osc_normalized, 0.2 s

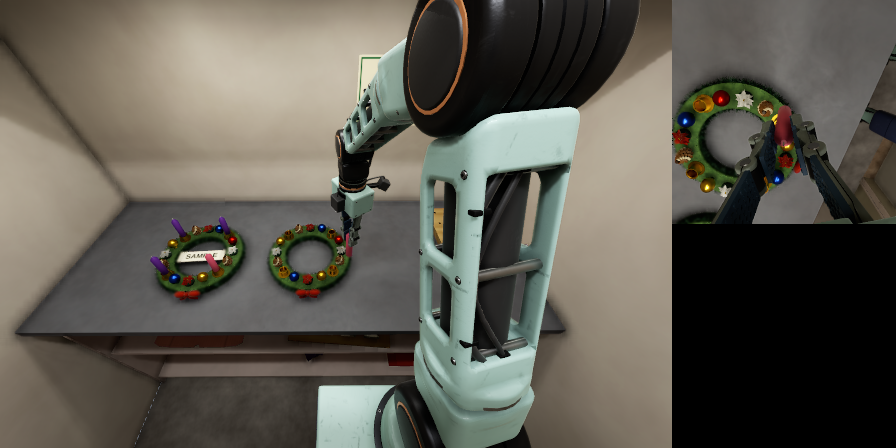R 462 93 200, 0 -1 -100, -85 -52 0, 19. Base. Camera 1 135 726, 70 0 -72, -1 -100 0

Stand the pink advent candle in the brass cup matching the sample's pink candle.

[-0.021, 0.201, 0.023, 0.005, -0.001, 0.032, 0.85, 0.000, 0.000, 0.000]
